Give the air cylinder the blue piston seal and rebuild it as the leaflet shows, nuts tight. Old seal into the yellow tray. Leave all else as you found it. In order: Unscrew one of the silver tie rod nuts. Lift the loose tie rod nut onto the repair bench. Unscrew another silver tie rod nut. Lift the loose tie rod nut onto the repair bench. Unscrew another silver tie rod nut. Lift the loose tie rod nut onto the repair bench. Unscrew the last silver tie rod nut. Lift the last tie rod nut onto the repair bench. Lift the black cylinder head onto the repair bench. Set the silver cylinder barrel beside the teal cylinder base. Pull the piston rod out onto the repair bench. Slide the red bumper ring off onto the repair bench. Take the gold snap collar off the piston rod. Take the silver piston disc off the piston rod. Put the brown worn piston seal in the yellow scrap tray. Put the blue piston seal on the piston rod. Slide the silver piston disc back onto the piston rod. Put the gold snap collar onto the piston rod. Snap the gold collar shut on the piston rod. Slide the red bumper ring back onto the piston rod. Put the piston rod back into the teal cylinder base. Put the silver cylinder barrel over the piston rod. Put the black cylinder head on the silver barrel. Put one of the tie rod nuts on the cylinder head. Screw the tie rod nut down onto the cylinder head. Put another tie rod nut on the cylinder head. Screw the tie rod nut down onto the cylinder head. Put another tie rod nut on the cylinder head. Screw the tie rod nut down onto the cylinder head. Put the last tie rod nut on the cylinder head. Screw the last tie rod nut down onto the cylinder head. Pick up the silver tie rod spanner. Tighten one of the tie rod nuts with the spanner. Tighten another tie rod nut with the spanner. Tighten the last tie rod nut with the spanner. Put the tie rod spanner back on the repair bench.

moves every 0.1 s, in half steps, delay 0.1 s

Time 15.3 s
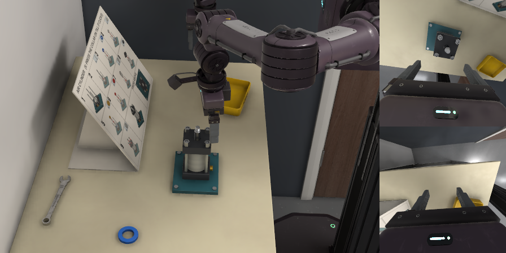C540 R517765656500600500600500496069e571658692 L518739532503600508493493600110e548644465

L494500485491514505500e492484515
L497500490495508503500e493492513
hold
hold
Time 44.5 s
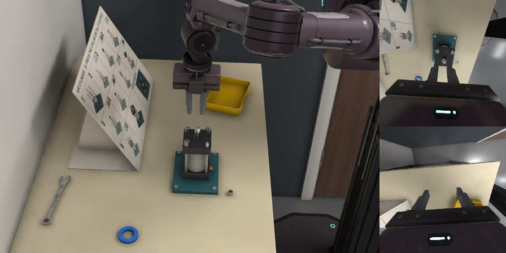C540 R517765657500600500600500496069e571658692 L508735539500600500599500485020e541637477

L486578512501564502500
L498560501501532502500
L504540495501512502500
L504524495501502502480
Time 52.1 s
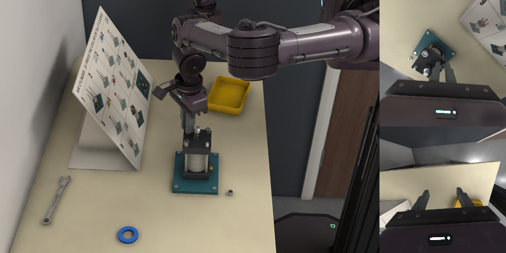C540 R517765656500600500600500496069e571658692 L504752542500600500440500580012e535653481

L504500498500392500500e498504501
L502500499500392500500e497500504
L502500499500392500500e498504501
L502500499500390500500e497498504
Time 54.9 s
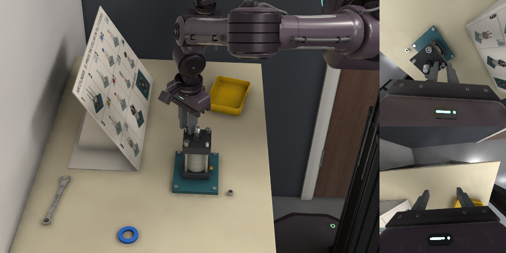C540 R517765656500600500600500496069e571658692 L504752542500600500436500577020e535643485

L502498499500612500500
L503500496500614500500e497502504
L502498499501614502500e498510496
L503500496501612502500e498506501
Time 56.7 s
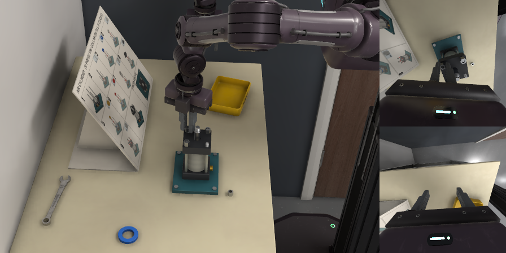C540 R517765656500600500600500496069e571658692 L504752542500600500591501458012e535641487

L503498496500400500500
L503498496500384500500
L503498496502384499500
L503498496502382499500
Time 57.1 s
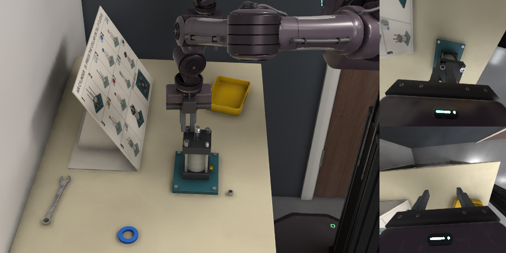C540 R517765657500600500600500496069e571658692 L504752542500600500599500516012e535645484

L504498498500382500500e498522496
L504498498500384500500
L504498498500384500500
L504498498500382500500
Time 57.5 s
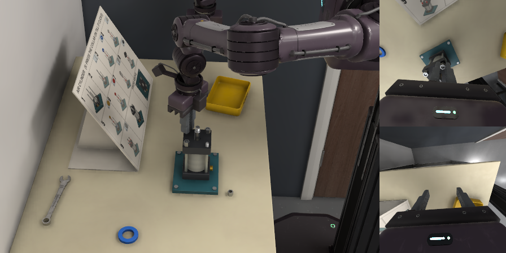C540 R517765656500600500600500496069e571658692 L504752542500600500549500587012e535651482

L504498498502382499500e500522496
L504498498502384499500e500508500
L504498498500384500500e497500504
L504498498500384500500e498506501
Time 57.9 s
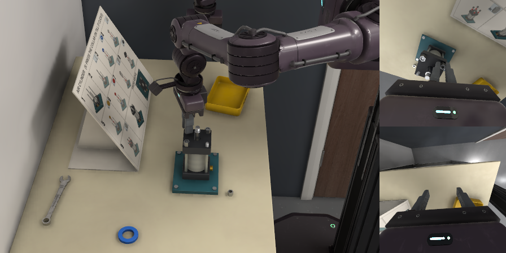C540 R517765656500600500600500496069e571658692 L504752542500600500462500592012e535655480

L504498498502382499500e498498508
L504498498500382500500
L504498498500384500500e498500501
L502498499502384499500e498498501
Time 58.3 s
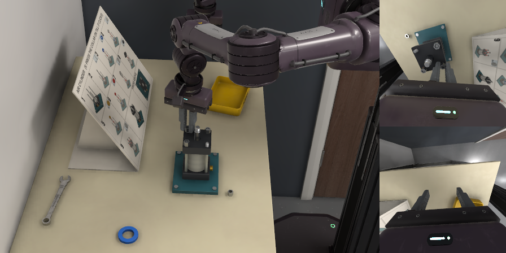C540 R517765656500600500600500496069e571658692 L504752542499600500404500527012e535656480

L502498499502382499500e498494505
L502498499500382500500e498500501
L502498499500384500500e499506498
L502498499502384499500e499498503
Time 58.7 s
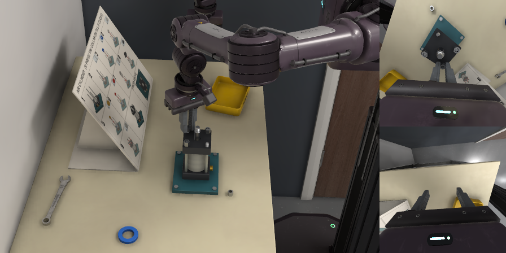C540 R518765656500600500600500496069e571658692 L505752542500600500419500442012e535655480

L502498499500390500510
L502498499500432500508
hold
L501498497501496502500
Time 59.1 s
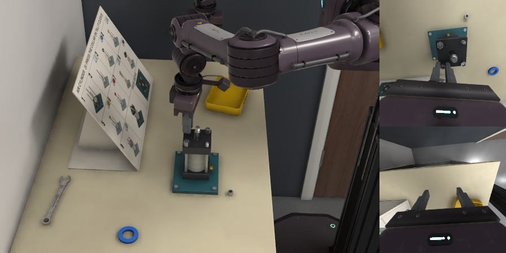C540 R517765656500600500600500496069e571658692 L505752542500600500479500402012e535656480

L503498496500508500500
L504498498500550500500e498486508
L504500498500592500500
L502498499500610500500
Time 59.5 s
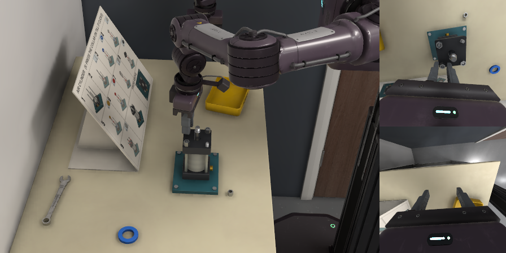C540 R517765656500600500600500496069e571658692 L504752542500600500465500406020e535655480

L502498499500612500500e496474514
L504500498500614500500
L504500498501614502500
L504500498500614500500e498478513
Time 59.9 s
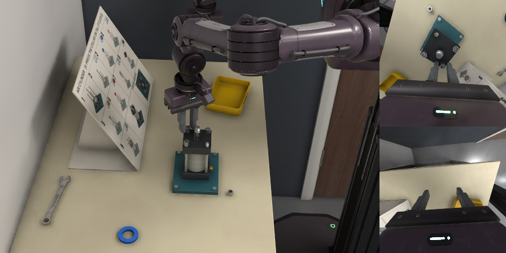C540 R517764656500600500600500496069e571658692 L504752542500600500406500465020e535650482

L501498497500614500500
L502498499500614500500e498474517
L502498499500614500500
L502498499501614502500
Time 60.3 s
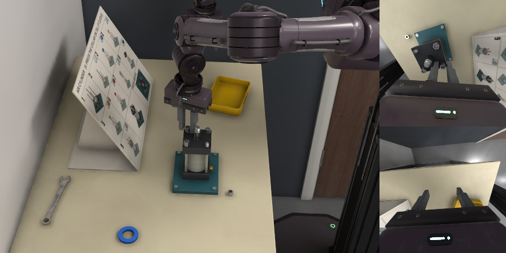C540 R517765656500600500600500496069e571658692 L505752542500600500413500550020e535644485

L503498496501612502500e499492507
L503498496500612500500e498500505
L504500498500614500500e497504504
L502500499501614502500e498506501
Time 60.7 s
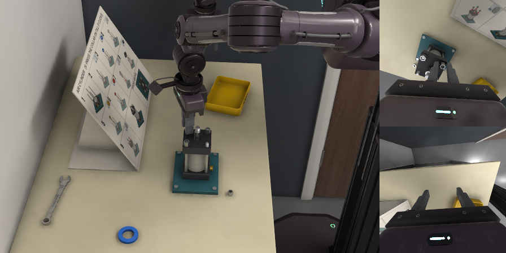C540 R517765656500600500600500496069e571658692 L504752542500600500482500598020e535642486

L502498499501614502500
L503498496500614500500e497504504
L502498499500614500500
L502500499500614500500e497504504
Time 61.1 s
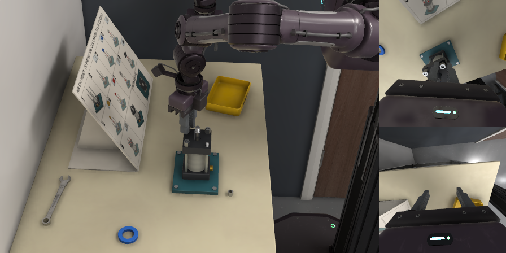C540 R517765656500600500600500496069e571658692 L504752542500600500564500577020e535641486

L504500498500612500500
L503498496500612500500e498504501
L501498497501614502500e498506501
L501500497501614502500e498504501
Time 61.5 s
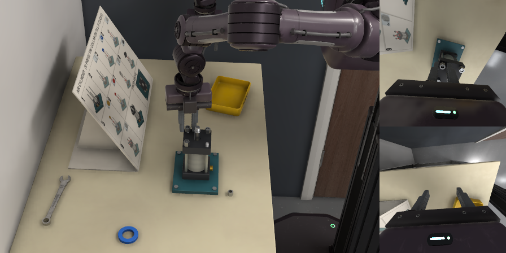C540 R517765656500600500600500496069e571658692 L505752542500600500600500500020e535641487

L504498498500606500500
L504498498500566500500
hold
hold
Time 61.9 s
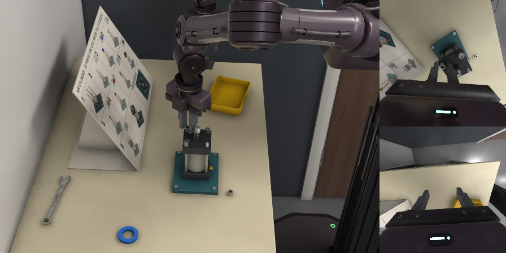C540 R517765656500600500600500496069e571658692 L505752542500600500576500434020e535640487

hold
L501498497500500500480
hold
hold
L504500498
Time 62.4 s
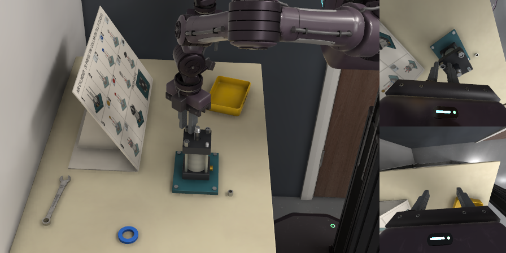C540 R517765656500600500600500496069e571658692 L504752542500600500575500434020e535640487

hold
hold
hold
hold
L504500498500474500500
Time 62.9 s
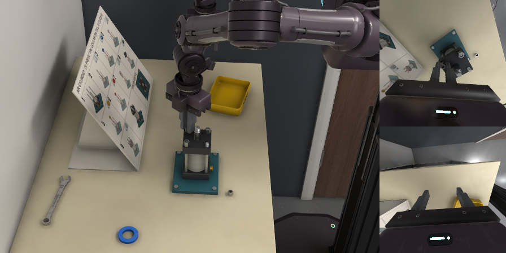C540 R517765656500600500600500496069e571658692 L504752542500600500575500434012e535640487

L504500498500428500500
L504500498500396500500
L502498499500388500500
L502498499500386500500
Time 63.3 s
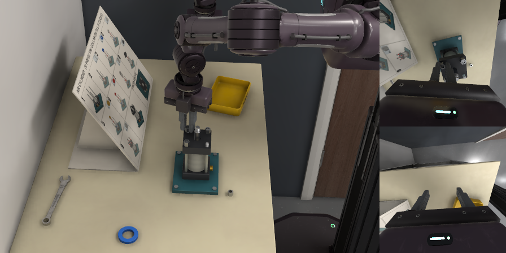C540 R517765656500600500600500496069e571658692 L504752542500600500597500475012e535643485

L502498499501386502500
L502498499501386502500
L502498499503386501500e501522493
L502498499503386501500
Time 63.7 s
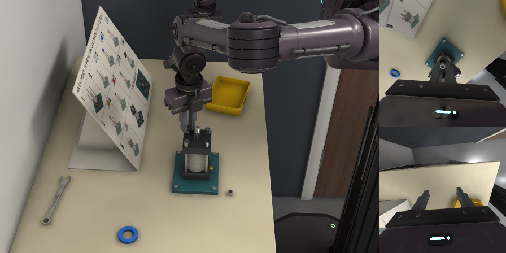C540 R517765656500600500600500496069e571658692 L505752542500600500581500558012e535650482

L502498499500388500500
L502498499500388500500
L502498499500386500500e498512501
L501498497500386500500e498496501
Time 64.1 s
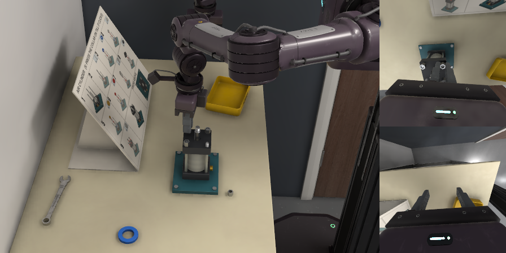C540 R517765656500600500600500496069e571658692 L505752542500600500509500600012e535655480

L501498497500386500500
L501498497500386500500e498496505
L501498497501386502500
L501498497500386500500e498496505
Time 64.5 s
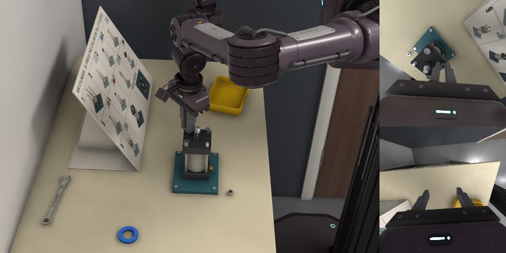C540 R517765657500600500600500496069e571658692 L505752542500600500429500570012e535655480

L501498497500386500500e497494504
L503498496501388502500e499496503
L503498496500388500500e499496503
L503498496500386500500
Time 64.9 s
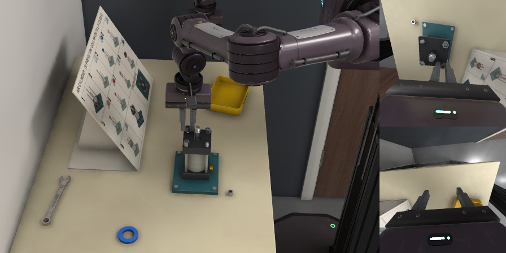C540 R517765657500600500600500496069e571658692 L504752542500600500400500491012e535654480

L503496496500386500500e498502501
L503498496500412500500
L504500498500458500500
L504500498
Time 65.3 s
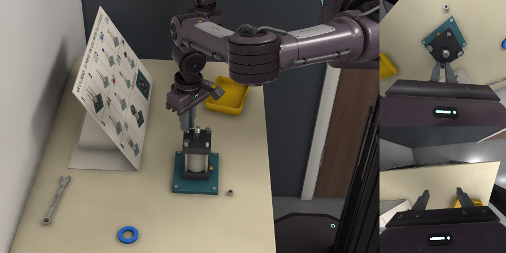C540 R517764656500600500600500495069e571657692 L504751542500600500437500423012e535655480

Le498494505
hold
hold
hold
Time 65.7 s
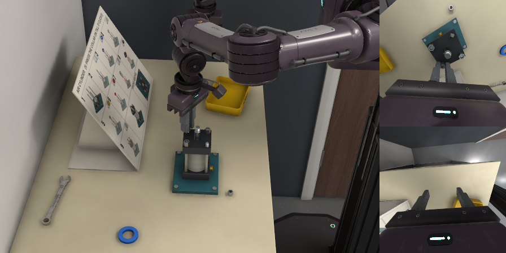C540 R517765656500600500600500496069e571658692 L504751542500600500440500420012e535654480

L502480490500514500500
L499460480500532500500
L492448459500562500500
L483444446500592500500e523456474
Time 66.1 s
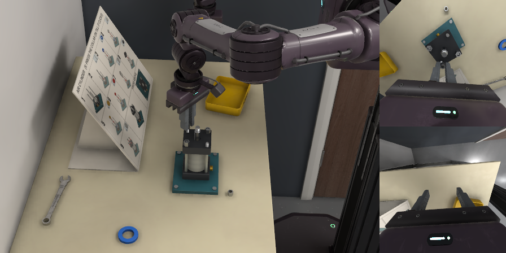C540 R517765657500600500600500496069e571658692 L504747540500600500431500427012e536652479

L474448439500604500500e523456479
L466456441500606500500e519464485
L462472450498606501500e510474497
L460490462498606501500e500480509
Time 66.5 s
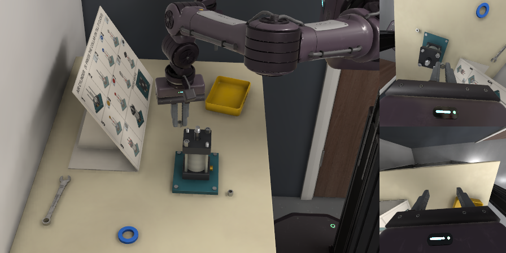C540 R517765656500600500600500496069e571658692 L498736528500600501400500494012e542643472

L463518481500606500500e486492525
L465544498500604500500e476504535
L473570517499594503500e465534541
L483586532499582503500e463548545
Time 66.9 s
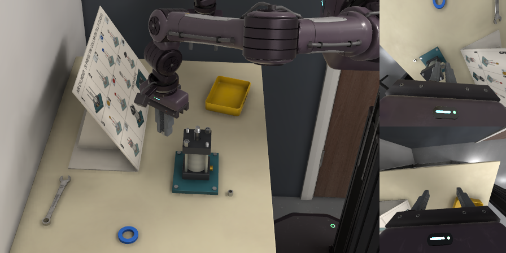C540 R517764656500600500600500496069e571658692 L489740523501600500426500568012e540640477

L491592539501570502500e464554551
L495590546501558502500e469560548
L500592547501548502500e473566551
L503590548501542502500e475560556
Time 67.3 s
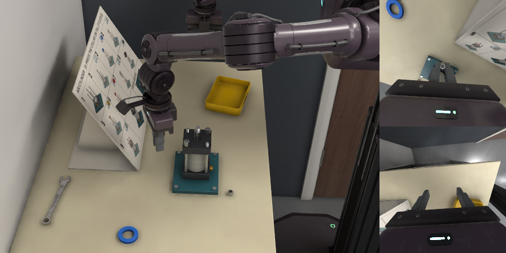C540 R517765656500600500600500496069e571658692 L486759532500600500473500596012e533652487

L506590549501538502500e483554566
L506584546501532502500
L504562529501518502500
L504536507501506502510e500542513
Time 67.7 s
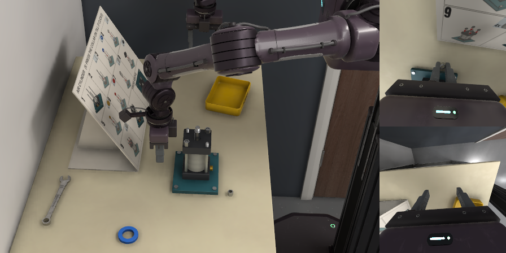C540 R517765656500600500600500496069e571658692 L486780542500600500502500600012e528664500

L503516496501500502508e501530502
L502504495500500500500
L503500496500500500500
hold
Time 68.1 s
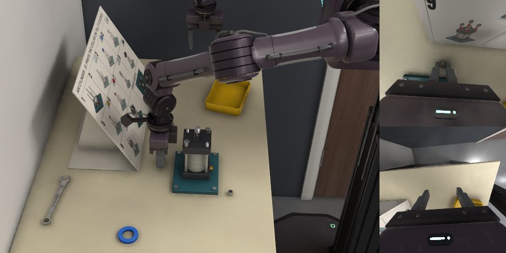C540 R517764656500600500600500496069e571658692 L486785544500600500505500600022e528669501

hold
hold
hold
hold
hold
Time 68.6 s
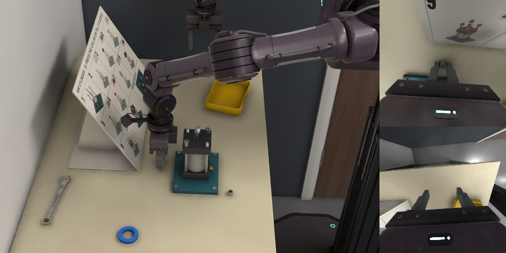C540 R517765656500600500600500496069e571658692 L486785544500600500504500600020e528669501

L503462496500510500500
L503422496500524500500
L506400494500542500500
L515394490500558500500
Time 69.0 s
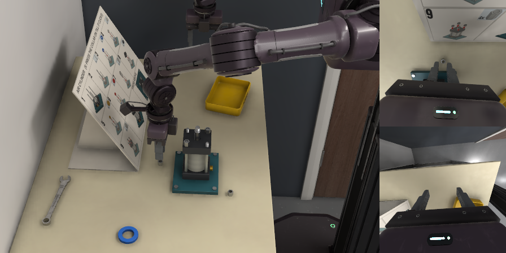C540 R517765657500600500600500496069e571658692 L486774543499600500517500598020e529663498

L520392483500570500500e515430465
L528394476499582498500e522432461
L537406467499596498500e529434460
L545422460499606498500e533450451
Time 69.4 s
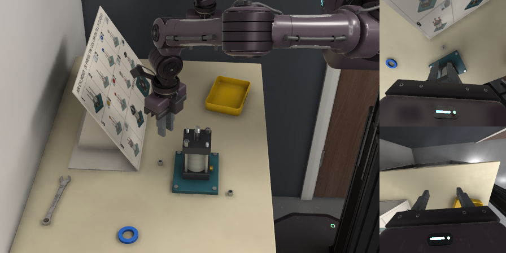C540 R517765656500600500600500496069e571658692 L491750540499600500569501573020e532646490

L548450459500610500500e533468451
L546478460500612500500e528488454
L540508465499614498500e516516462
L530528475499608498500e505524479
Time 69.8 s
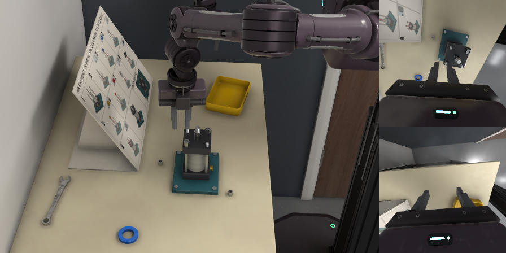C540 R517764656500600500600500496069e571658692 L501741531499600500600501496020e540638478

L518542486499578498500e496516497
L506544494500546500500
L504534498500522500500
L504522498500506500480
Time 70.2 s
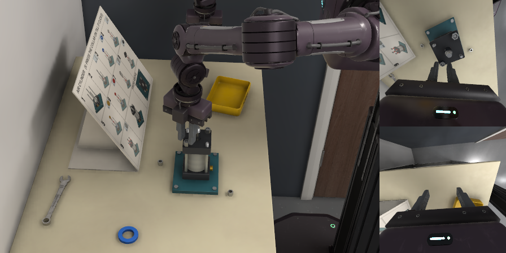C540 R517765656500600500600500496069e571658692 L504751529500600500585500447020e540642475

L502510499
hold
hold
hold
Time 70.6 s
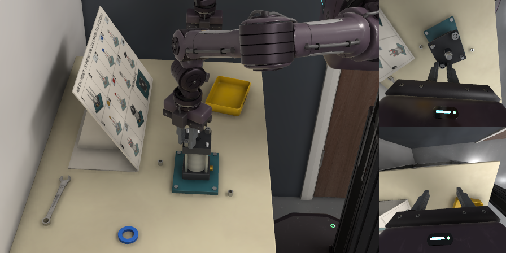C540 R517765656500600500600500496069e571658692 L504753529500600500584500446014e540643476

hold
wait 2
L504498498500450500500
L504498498500400500500
L504498498500384500500
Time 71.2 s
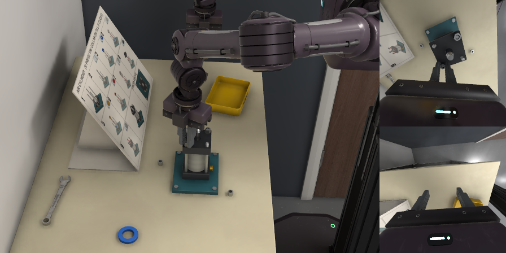C540 R517765656500600500600500496069e571658692 L504753529500600500592500460012e540645475

L504498498500384500500
L504498498500384500500e498520496
L504498498502382499500
L502498499500382500500
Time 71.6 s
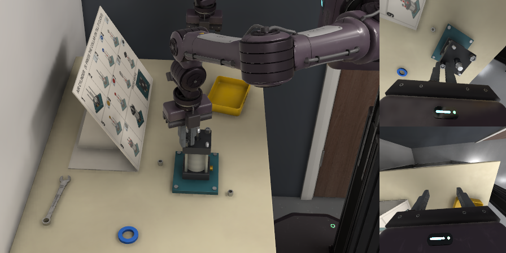C540 R517764656500600500600500496069e571658692 L504753529500600500589500546012e540650473

L502498499500384500500
L501498497500384500500e499518498
L501498497500382500500
L501498497501382502500
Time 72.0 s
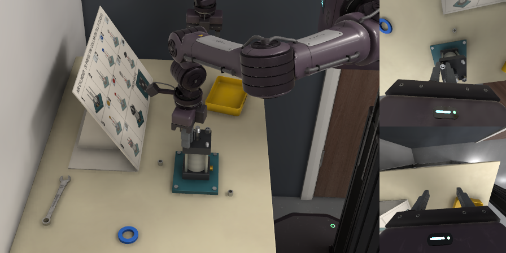C540 R517765656500600500600500496069e571657692 L504753529500600500519500598012e541655471

L501498497501384502500e502516495
L503498496500384500500
Re495500496 L502498495500382500500e497500504
L502498495500382500500
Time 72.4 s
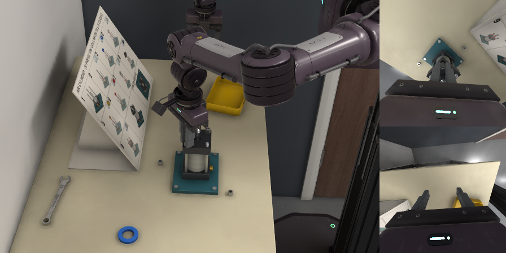C540 R517765656500600500600500496069e571657692 L504753529500600500435500576012e541659470

Re493502495 L502498495500384500500e497502504
Re495498498 L502498495500382500500e497492506
L503498494500382500500
L503498494500382500500e499502503
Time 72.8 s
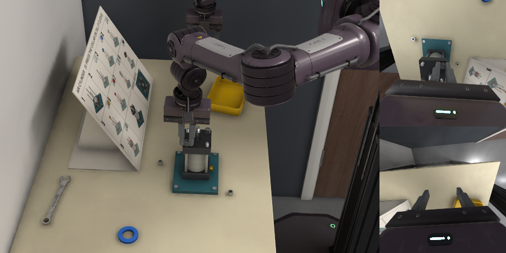C540 R517764657500600500600500496069e571657692 L504753529500600500400500496012e541658470

L504498495500382500500e497494506
L504498495500384500500
L504498495502384499500e499498503
L504498495502384499500e498494501
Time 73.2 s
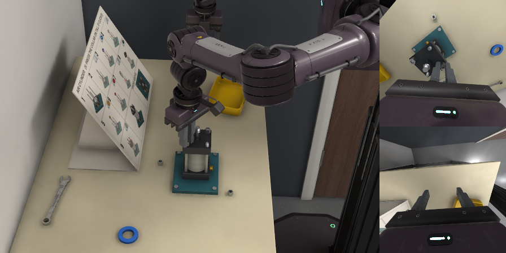C540 R517765657500600500600500496069e571657692 L504752529499600500441499419012e541659470

Re497508499 L504498495500392500510
L504498495500432500508
hold
hold
